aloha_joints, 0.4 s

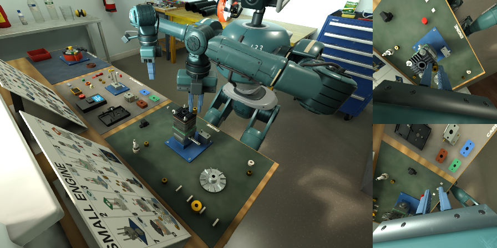R joints 114 58 -91 117 -69 101 -72, 372 -233 186, 0 0 -100, -73 -69 0, 20. L joints 104 20 -83 96 -76 100 -64, 416 30 178, 0 0 -100, -61 79 0, 15. Torso joints 263. Base. Camera 791 319 528, -56 -49 -67, -67 74 2
[1.807, 0.345, -1.440, 1.683, -1.324, 1.748, -1.115, 0.14, 1.989, 1.012, -1.585, 2.047, -1.208, 1.766, -1.256, 0.18, 0.263, 0.000, 0.000, 0.000]

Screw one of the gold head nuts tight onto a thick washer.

[1.798, 0.343, -1.432, 1.681, -1.328, 1.755, -2.029, 0.00, 1.989, 1.012, -1.586, 2.047, -1.209, 1.765, -1.257, 0.18, 0.264, 0.000, 0.000, 0.000]
